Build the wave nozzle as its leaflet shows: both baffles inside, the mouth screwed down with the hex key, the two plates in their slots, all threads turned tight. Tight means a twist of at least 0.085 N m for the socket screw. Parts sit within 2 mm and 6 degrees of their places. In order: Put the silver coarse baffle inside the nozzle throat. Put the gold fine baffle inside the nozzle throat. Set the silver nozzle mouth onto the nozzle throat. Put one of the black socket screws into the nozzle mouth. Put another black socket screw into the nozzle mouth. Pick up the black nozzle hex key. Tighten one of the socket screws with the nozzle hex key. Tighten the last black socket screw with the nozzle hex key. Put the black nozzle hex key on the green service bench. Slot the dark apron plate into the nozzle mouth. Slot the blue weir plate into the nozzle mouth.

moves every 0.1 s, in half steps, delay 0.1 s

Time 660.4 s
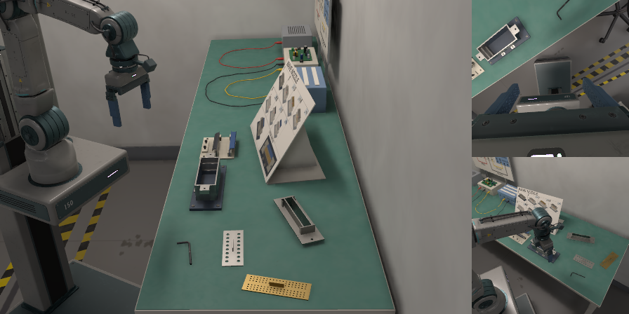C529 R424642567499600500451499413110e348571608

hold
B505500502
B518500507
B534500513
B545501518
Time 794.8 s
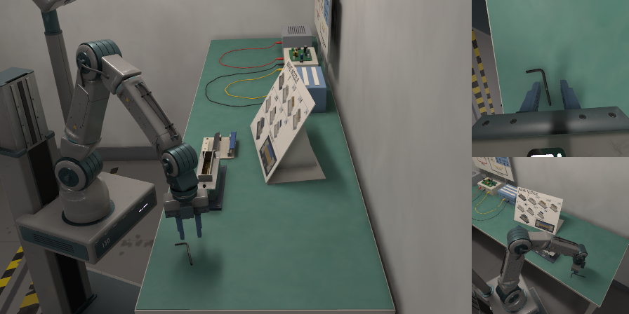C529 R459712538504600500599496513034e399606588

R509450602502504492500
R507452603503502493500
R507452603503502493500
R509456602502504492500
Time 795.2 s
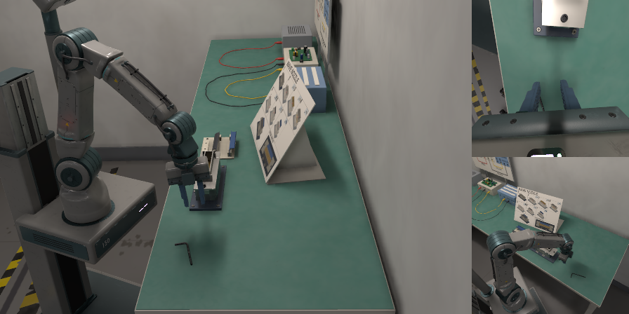C529 R461702560510600501599490510034e383602594

R510466606502504492500
R510480610502504492500
R509490612502504492500
R509496612502504492500
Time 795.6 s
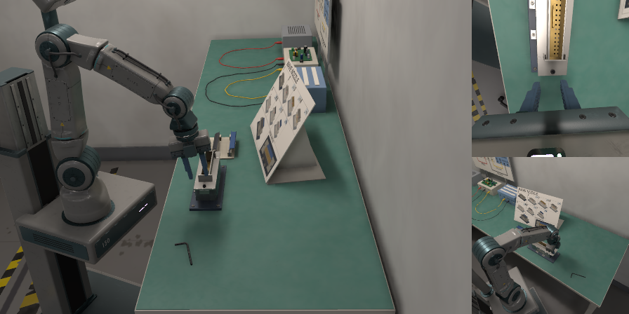C529 R463695583516599500598484507034e374601596

R509498612502504492500
R509498612502504492500
R509494612502502490500
R509492612502502490500
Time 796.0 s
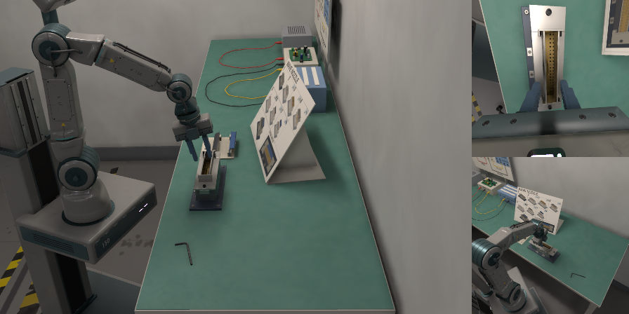C529 R465695608522597500597478504034e373601598

R509492612502504490500
R509494612502504492500
R510510610502504492500
R508528605502504492500
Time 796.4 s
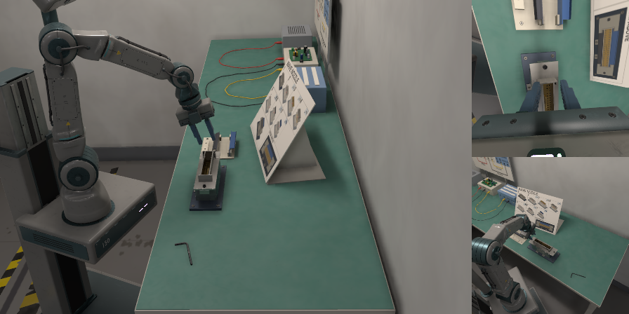C529 R467693632529596500596471502034e378601601

R509540603502504492500
R509542602502504492500
R507544599500502492500e554516547
R506542595500502492500e549518554
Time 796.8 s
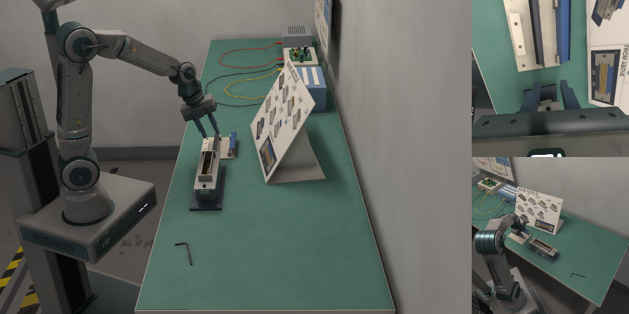C529 R469702654535594499594465499034e390604610

R504532576502502492500
R504522552501502494500
R503514529
R501510515
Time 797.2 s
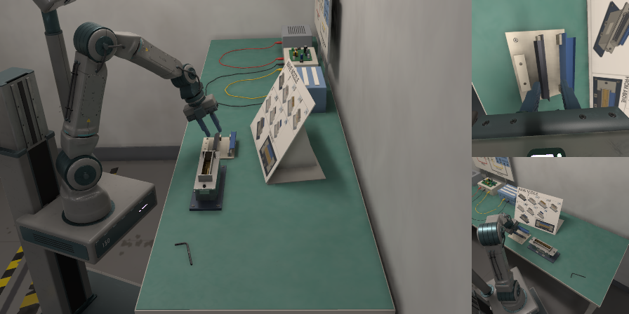C529 R470708669539592498592461498034e396606618

R502506502
hold
hold
R500500500
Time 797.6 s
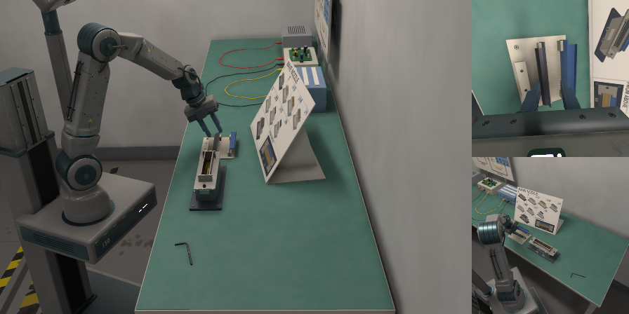C529 R470710670539592498592461498034e397607618

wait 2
R500518500500502500496
R500534500
R500542500
R500536500
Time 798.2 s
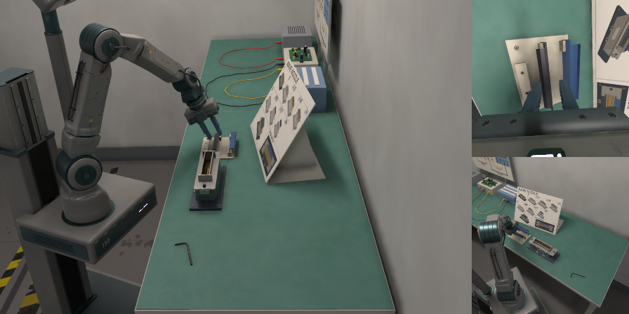C529 R470715670539592498592461497030e399608620

R500520500
R500506500
hold
R500500500500500498470
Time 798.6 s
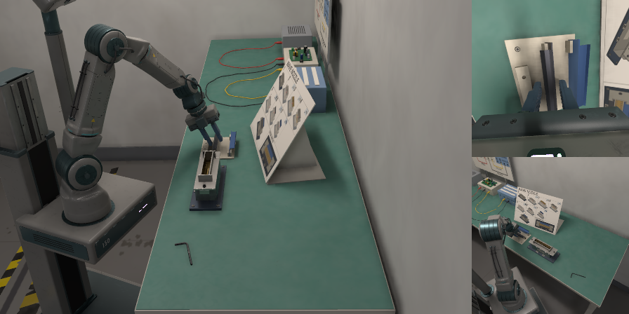C529 R470718670539592498592461497030e401609622

R500500500
R500500498500500500500
R500498498
hold
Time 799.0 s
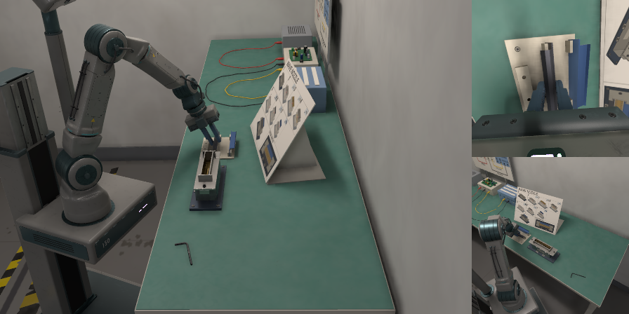C529 R470718670539592498592461497018e400609622

hold
R500500500
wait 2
R499476496
R498448489
R495426464
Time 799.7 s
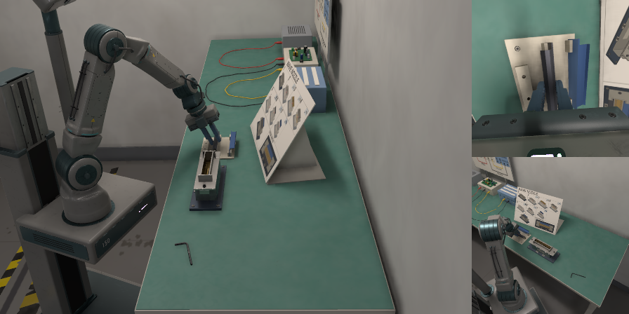C529 R470715670539592498592461497018e398607619

R491420439498500500500
R487422418496500501500
R485432408
R483454397496500501500
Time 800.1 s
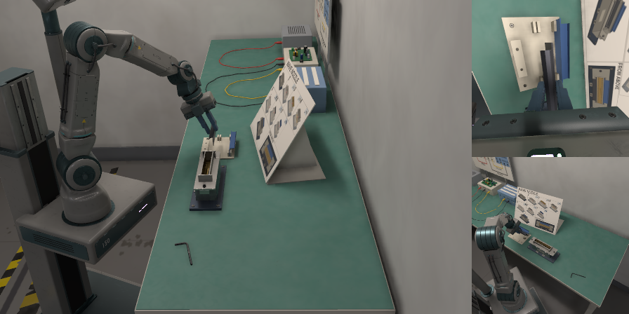C529 R468698656539592497592461498018e384602607

R483474387
R484488383496500499500
R482492382496502499500
R481494384496502501500
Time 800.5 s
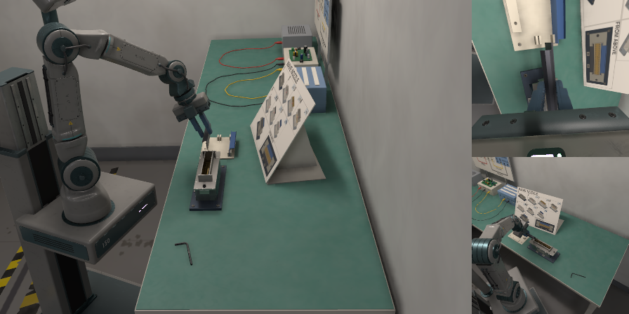C529 R465693631539592495592461499018e369601598

R484496391496500501500
R488498412496500499500
R490498437496500499500
R495502464
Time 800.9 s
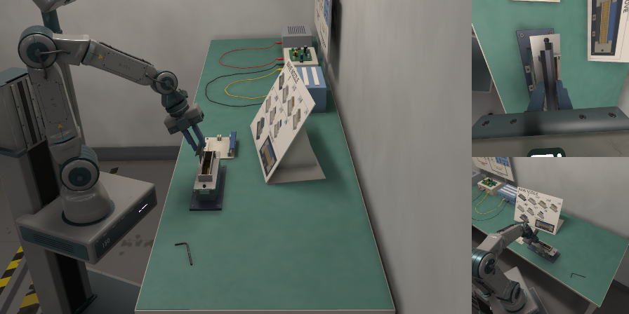C529 R461693610539592493592461499018e361601594

R499506485
R501506496
hold
hold
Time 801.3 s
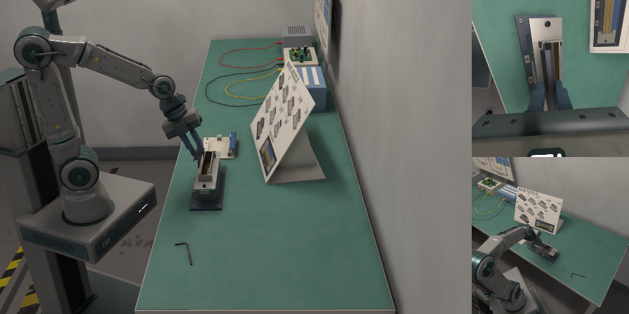C529 R461694607539592492592461500018e361601594

hold
R498502498
R499502494
R500502490
R500504490500500502500
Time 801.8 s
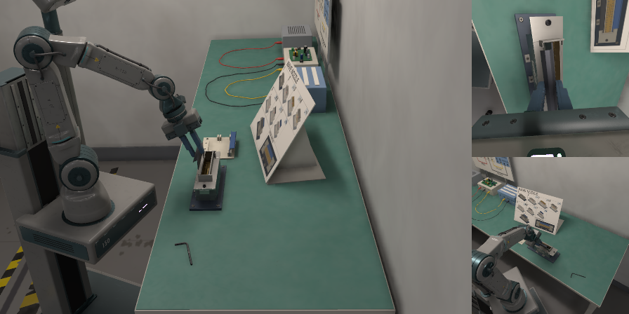C529 R461694606539592492592461500018e361601594

R500504490
R500504490
R500504490
R499506494
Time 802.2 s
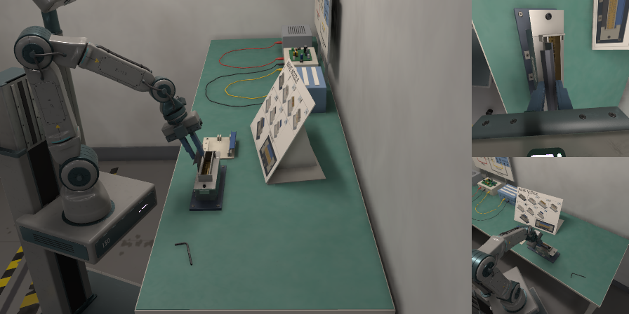C529 R461695604538592492592462500018e361601594

R500508498
R504508499
R508506502
R505502505
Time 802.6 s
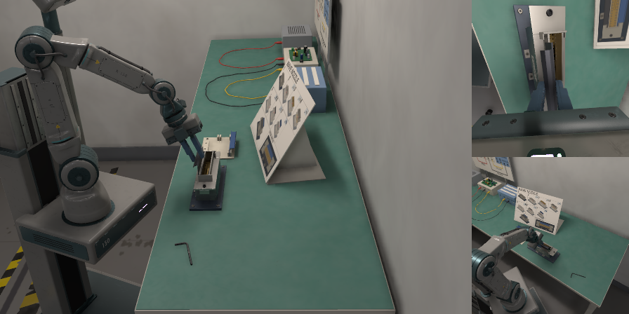C529 R461697603538592492592462500018e363601595

R502498509
R502498511
R502500511
R502500511
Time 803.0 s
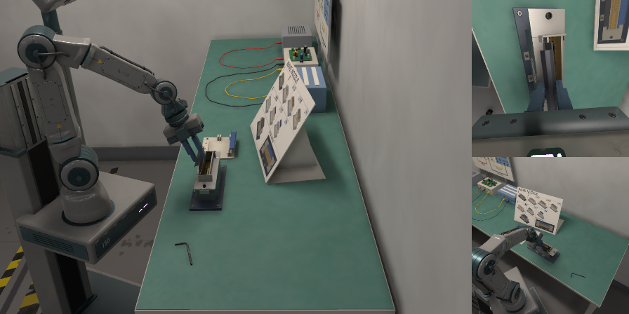C529 R462697605538592492593462500018e363601595

R502500509
R501500506502500500500
R502502502504500499500
R502504500504500499500
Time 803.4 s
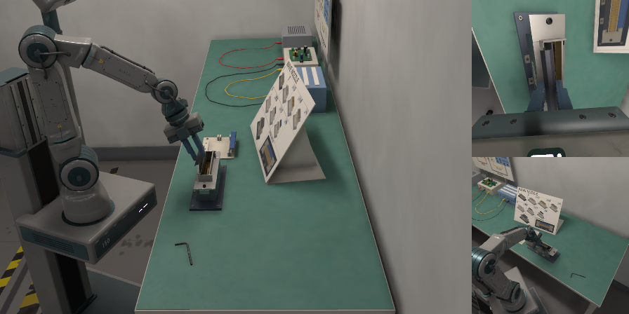C529 R462697606537592492593462500018e364601595

R502506500504500499500
R502508500504500499500
R502510498504500499500
R500512498504500499500
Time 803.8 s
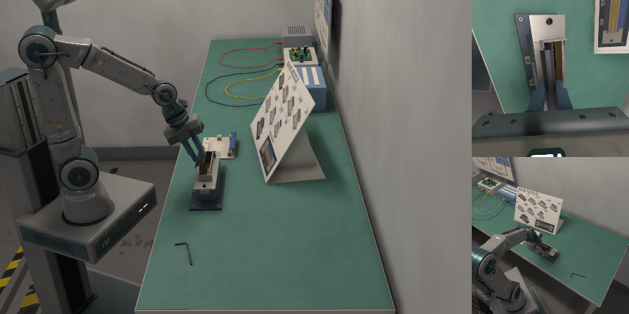C529 R462698606538592495592462498018e364601595

R500512498504500499500
R500510498504500501500
R500510498
R500510500
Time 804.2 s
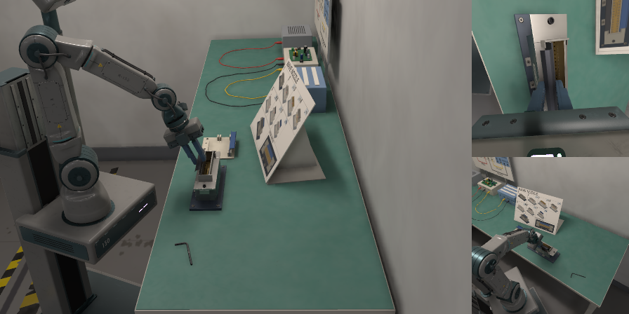C529 R461701606538593498593462497018e365601595

R500508500500500498500
hold
hold
R500502500500500502510
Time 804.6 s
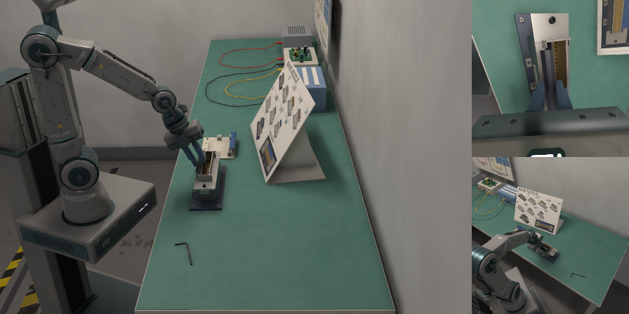C529 R461702606539592498592461497018e365601595

hold
hold
hold
hold
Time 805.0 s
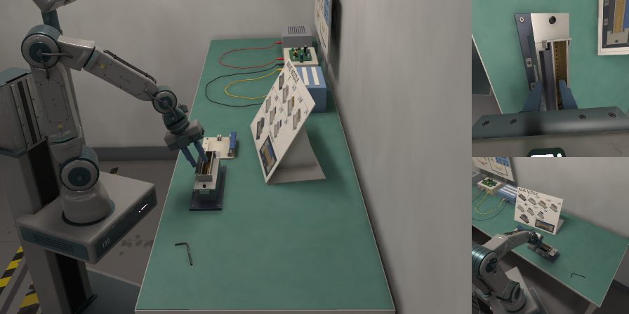C529 R462702606538593498592462497028e366601595

hold
R500478500
R501458506
R512456535501500504500
R526466566502500513506
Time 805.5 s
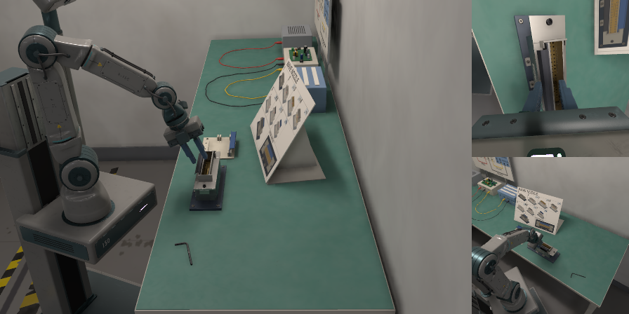C529 R462696607538593498593462497028e364601595

R536480588501500516500
R536492597501500516500
R536506599501500516500
R536516599501500516500
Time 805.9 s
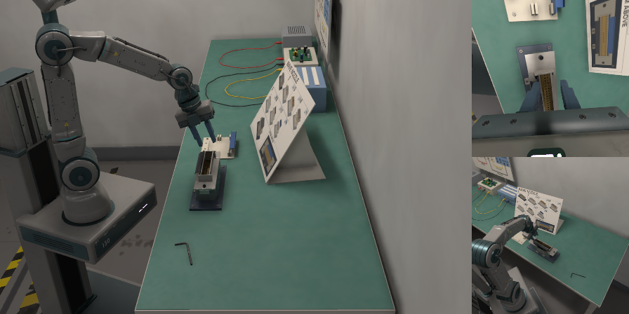C529 R469693626527596499596473497034e380601601

R536528597501500516500
R535536594501500516500e587524555
R535540592501500516500e584530559
R533538592501500515500e580536558
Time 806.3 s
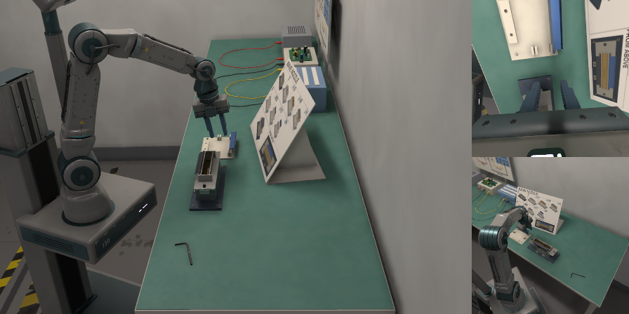C529 R477699647514599498599486496034e399606613

R534538586501500515500
R529534581501500515500
R521526561502500511500
R513516537501500506500
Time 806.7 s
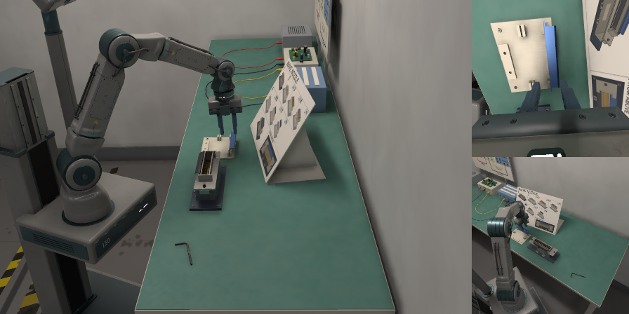C529 R484707665502600499600497496034e414615624

R508506520502500502500
R506504511
R501502504
R500500502
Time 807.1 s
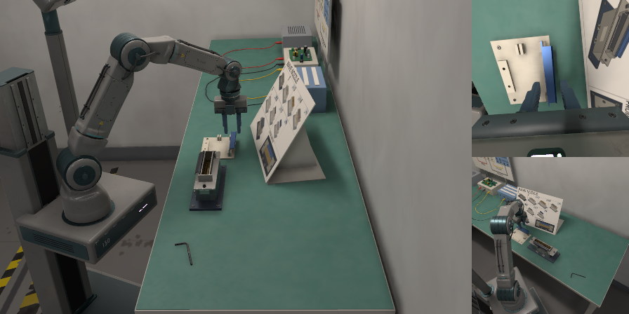C529 R485709669501600499600499496034e416617625

hold
hold
R500516500500500502496
R500534500
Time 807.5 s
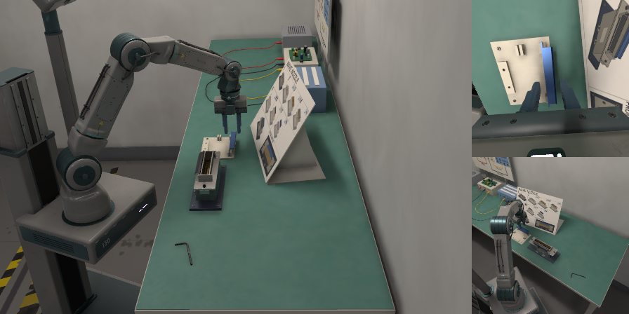C529 R485710670500600499600500496031e417618626

R500542500
R498536498
R498522498
R500508500
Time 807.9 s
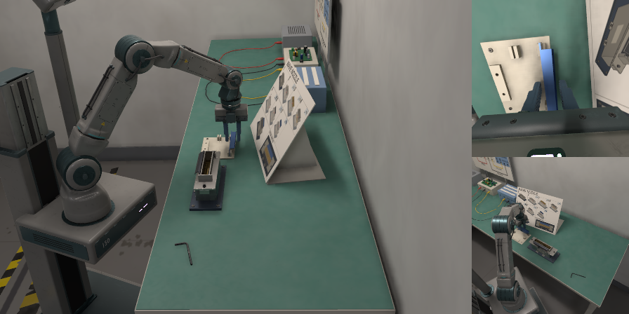C529 R485717670500600499600500496030e419619627

hold
R500498500500500500470
hold
hold
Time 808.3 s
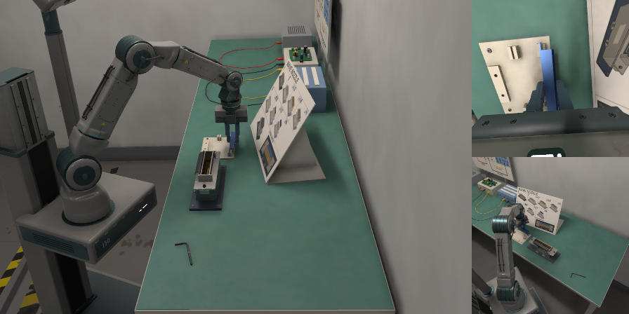C529 R485717670500600499600500496020e419620627

R500500500
hold
hold
R499474496
R499450485
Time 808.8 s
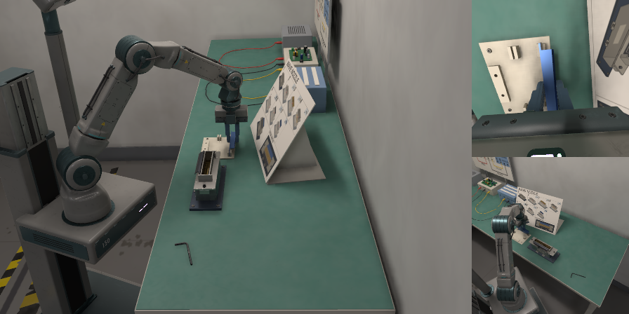C529 R485717670500600499600500496020e419619626

R493434454
R486432422498500500500
R482432403
R483438399496500501500
